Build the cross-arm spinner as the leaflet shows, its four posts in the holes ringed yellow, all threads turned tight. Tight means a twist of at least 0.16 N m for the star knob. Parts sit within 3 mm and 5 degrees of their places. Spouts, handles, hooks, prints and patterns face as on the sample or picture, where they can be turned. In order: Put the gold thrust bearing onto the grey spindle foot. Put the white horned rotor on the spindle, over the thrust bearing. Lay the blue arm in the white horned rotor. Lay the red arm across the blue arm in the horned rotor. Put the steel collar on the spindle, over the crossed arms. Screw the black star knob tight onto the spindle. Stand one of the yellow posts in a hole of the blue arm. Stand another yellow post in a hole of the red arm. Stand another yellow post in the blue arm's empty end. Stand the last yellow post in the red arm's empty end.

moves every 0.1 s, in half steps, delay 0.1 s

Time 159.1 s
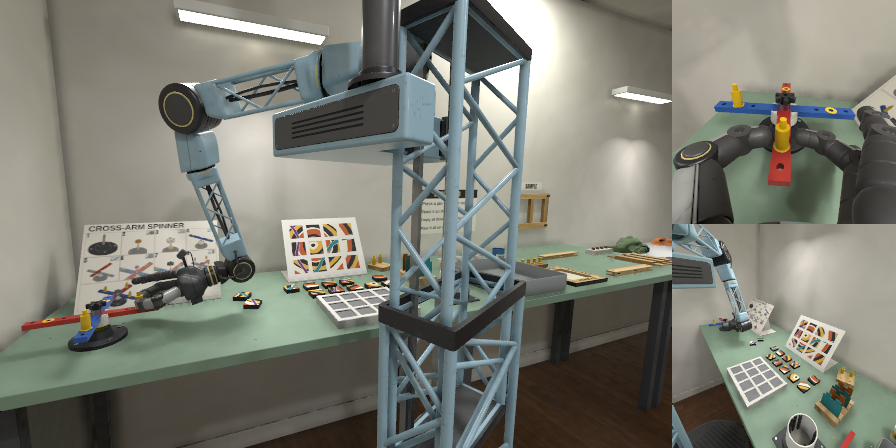C507 R368575450414522454453501588030t500471658i530606671m500525660r470606670e413449450

Rt500501500i500513490r500512491
R500484500i500511492r500509493
R500462500r500506495
R515446509502504494500
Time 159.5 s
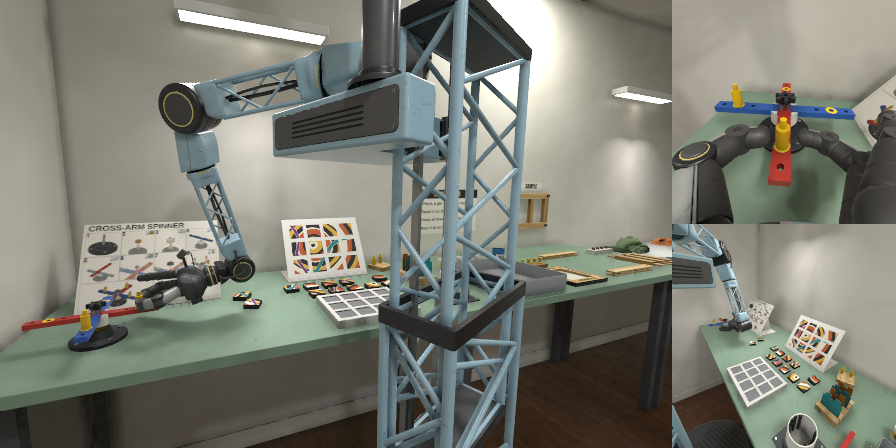C507 R368574450414522454453501588033t500471658i530622659m500527660r470622659e413448450

R542444525507510485500
R573454546512518474500i500501498e499410492
R598470563515526464500e499408482
R612484574517530455500i500503497e502410478
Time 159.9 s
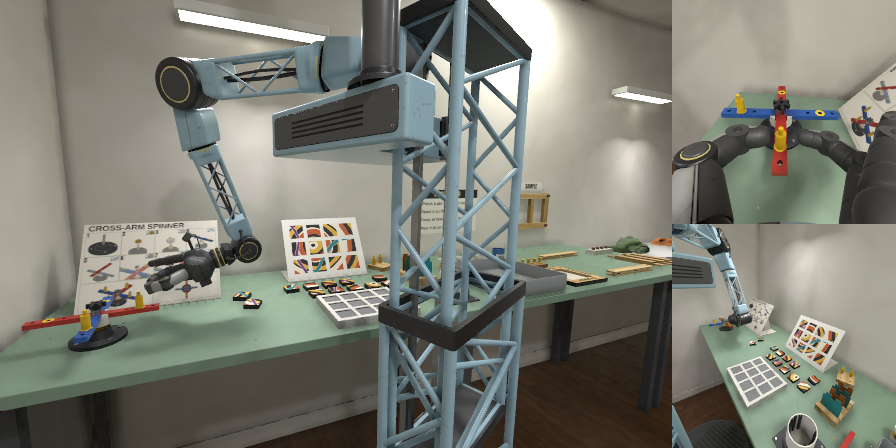C507 R376564455414533461459501591033t500471658i530623659m500527660r470624657e412433449

R617494580518532448500e506412479
R616500585515532441500e508412471
R614502585512532436500
R612502587507532435500i500504496
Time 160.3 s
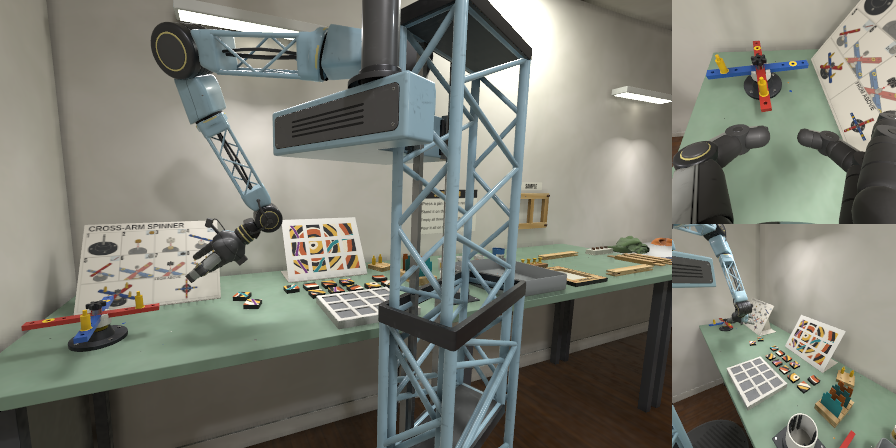C507 R400562472425564485481501598033t500471658i530622659m500527660r470624657e413415445

R611502588506534434500
R610502593503534437500
R609500594501532440500i500503498
R608502593496532446500e531454562
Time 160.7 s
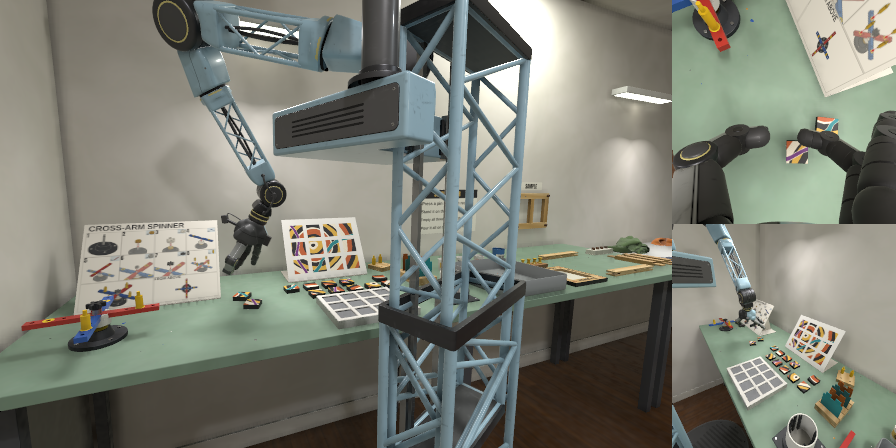C507 R423563489458591500505502600033t500471658i530622659m500527660r470624657e417400445

R605502593495532454500
R603502592495532461500
R607500593494532468500e543488601
R612500597493534477500e541502600
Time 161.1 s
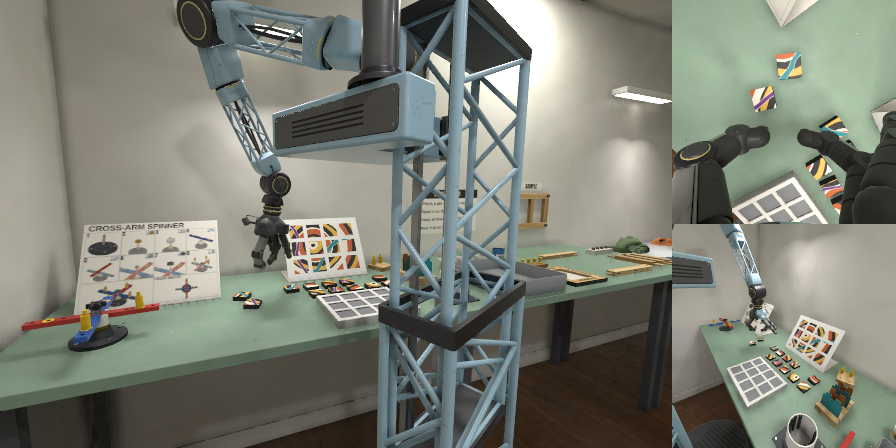C507 R445564507489599502527501596033t500471658i530624657m500527660r470624657e424393461

R614502598495534486500e541514597
R615502596498534493500e544522597
R615502594500534497500e548524595
R616500592501534498500e553524592
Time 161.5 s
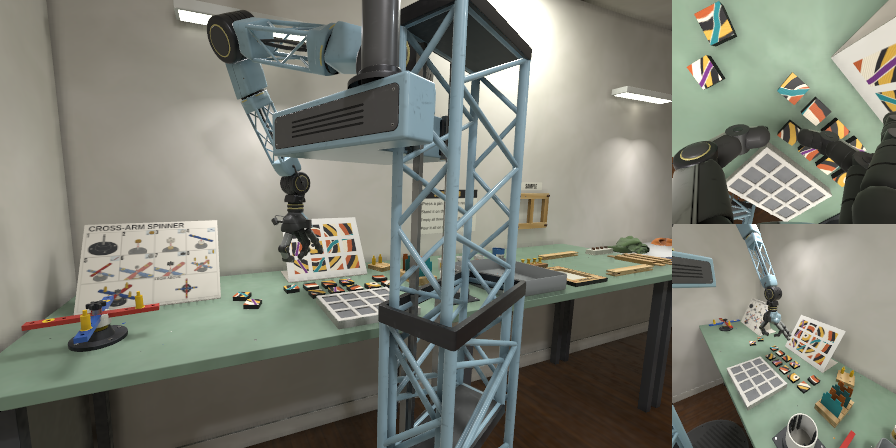C507 R469564527500600500550500587033t500471658i530624657m500527660r470624657e433395482

R612500594501534498500e558524588
R615500594501534498500e561526585
R613500595500534500500e560532582
R612498594502534501500e564530577
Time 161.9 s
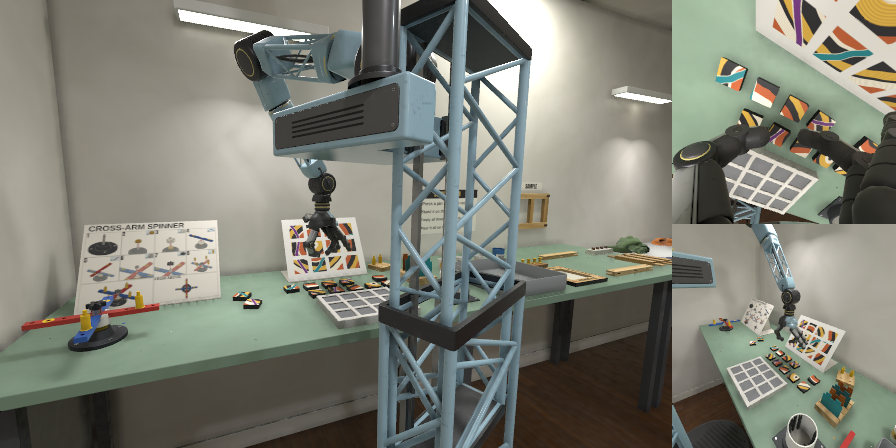C507 R492564546501600499569500572033t500471658i530625657m500527660r470624657e445400500

R612500594503536500500e567534574
R612500594501536498500e567538570
R612500594501534498500e570542567
R611500596503534500500e571546562
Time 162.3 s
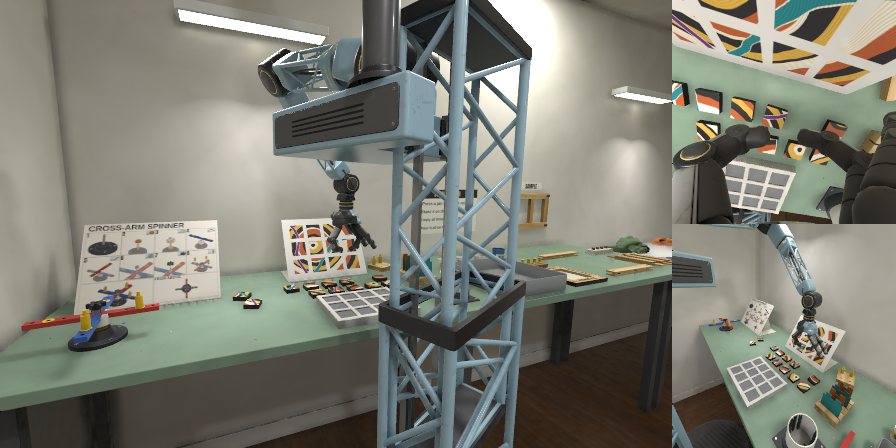C507 R515564565500600499585500552033t500471658i530625657m500527660r470624657e459407516

R609500597503536500500e575548560
R608502599502536501500e577552557
R605504603502538501500
R596508607501540498500
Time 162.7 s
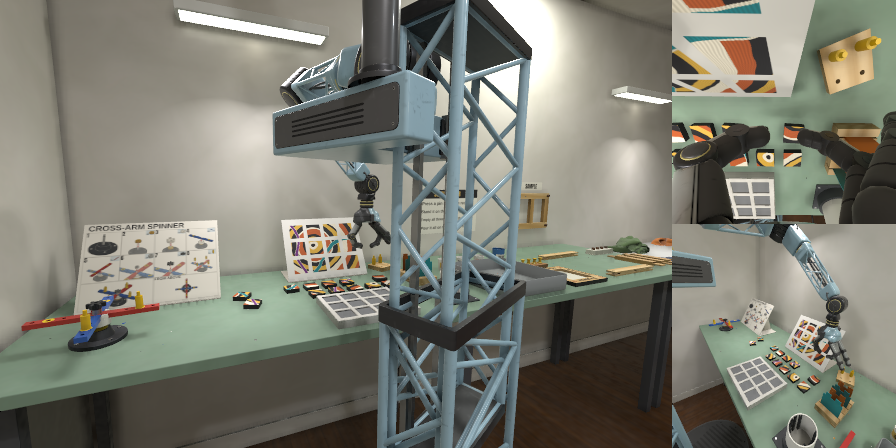C507 R538564586500600499596500529033t500471658i530625657m500527660r470624657e474418529

R582512616501542498500e583574544
R561518618503542500500e574582535
R533526611503538500500
R512530590503530500500
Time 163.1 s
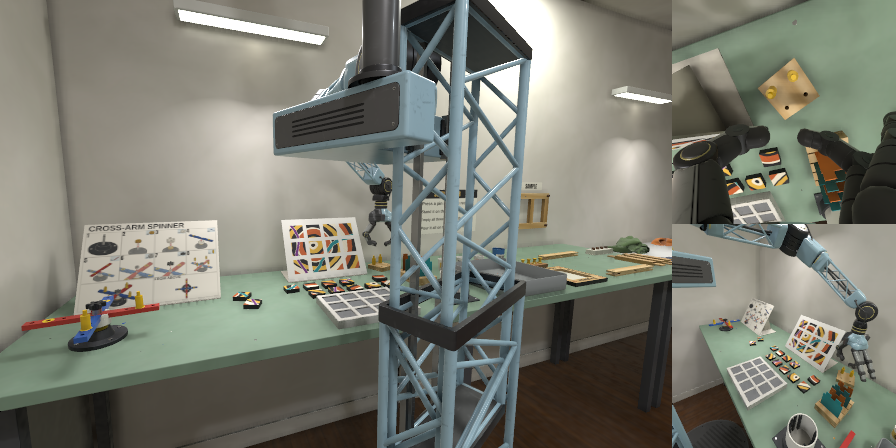C507 R556567609500600498600500499033t500471658i530625657m500527660r470624657e491433538

R501534554504520501500
R496526525504510501500
R495514509
hold
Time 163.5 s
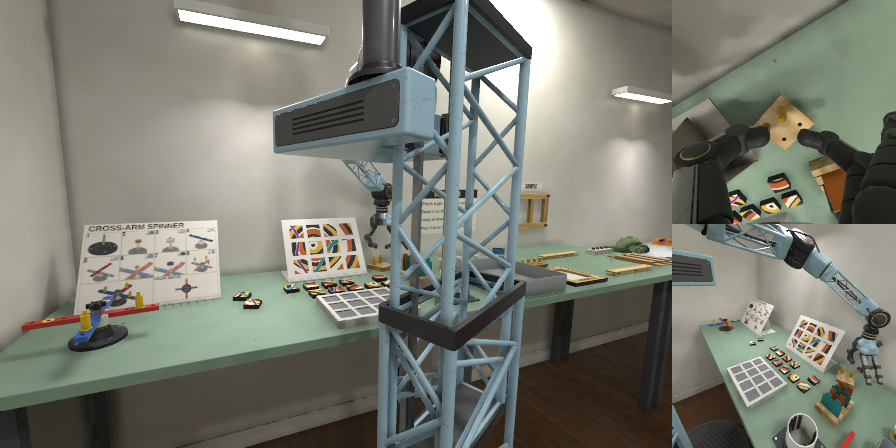C507 R558573622500600499599500483033t500471658i530625657m500527660r470624657e501444541

hold
hold
hold
hold
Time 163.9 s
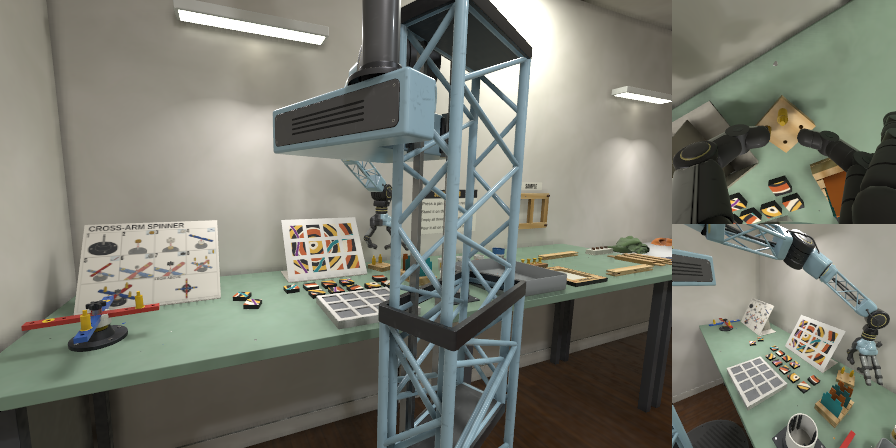C507 R557574622500600500599500483033t500471658i530625657m500527660r470624657e501444541

R498500499
hold
R498498499
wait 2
R500524497501502498500
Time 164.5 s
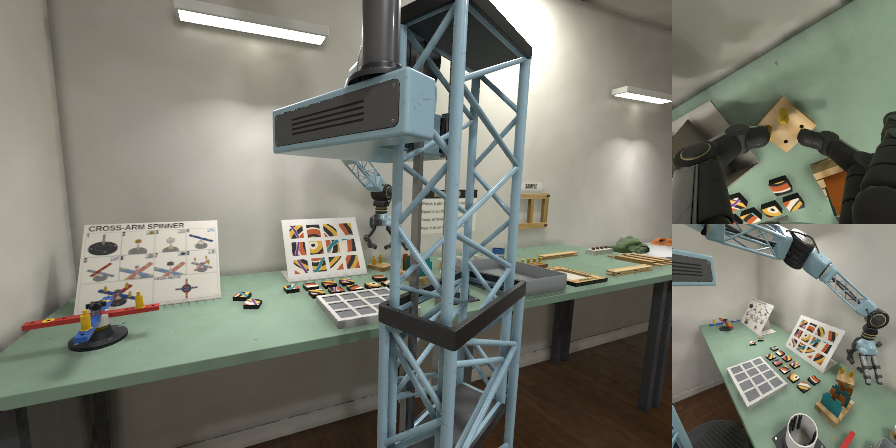C507 R557574622500600500599500483033t500471658i530625657m500527660r470624657e500444541

R501548496
R501562496
R502554501
R500542500
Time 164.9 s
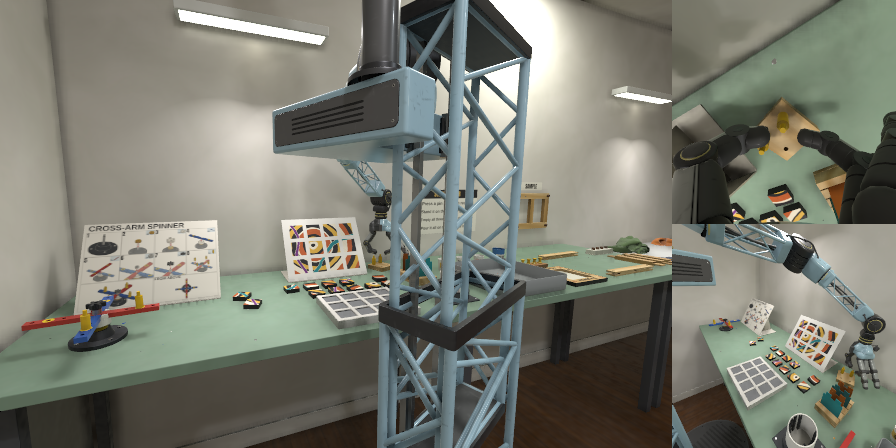C507 R557581621501600500598499483033t500471658i530625657m500527660r470624657e502449541

R497526500
R498512499
hold
hold
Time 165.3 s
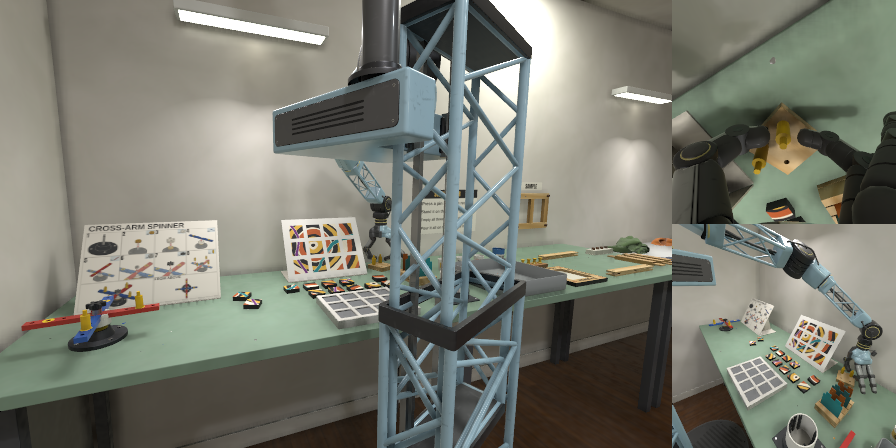C507 R557588621501600500598499483033t500471658i530625657m500527660r470624657e504454541

hold
R500500500t500502500m500498500
Rt500505500m500495500
R500500500m500495500
Rt500504500m500495500
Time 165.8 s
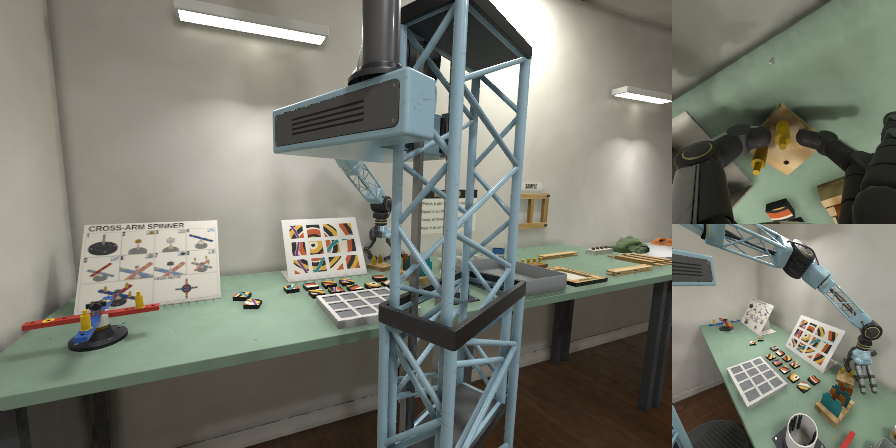C507 R557588621501600500598499483027t500473658i530625657m500524660r470624657e504454541

Rt500503500m500495500
Rt500503500m500495500
Rt500503500m500495500
Rt500504500m500495500
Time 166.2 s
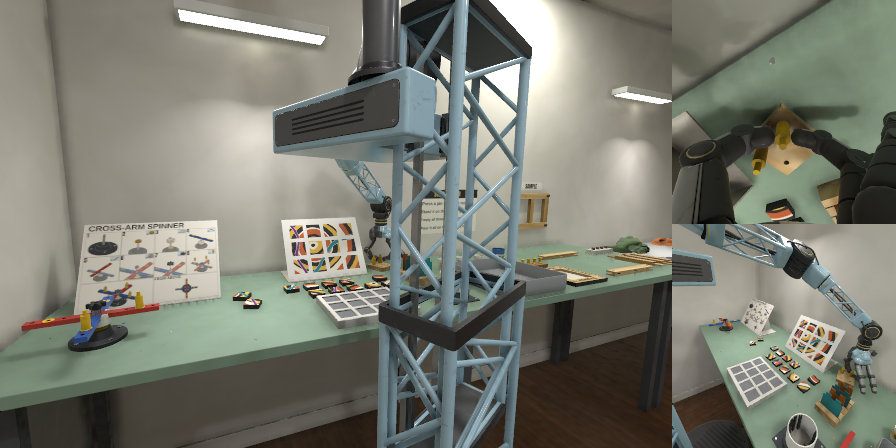C507 R557588621501600500598499483018t500477658i530625657m500518660r470624657e504454541

Rt500504500m500495500
Rt500502498m500496498r500500501
Rt500507495i500494505m500488492r500495504
Rt500512492i500493506m500480486r500493506
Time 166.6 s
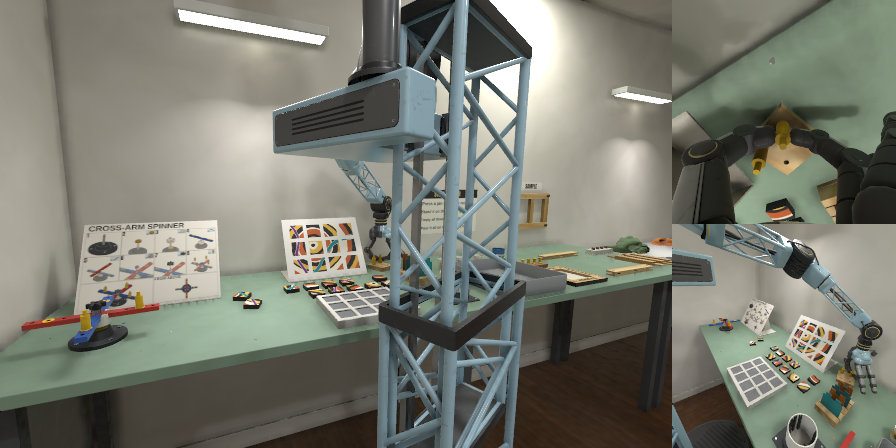C507 R557588621501600500598499483014t500479658i530624657m500516660r470624657e504454541

Rt500513492i500493506m500478486r500493506
Rt500514493i500492506m500477487r500492506
Ri500492506r500492506
Ri500492506r500492506
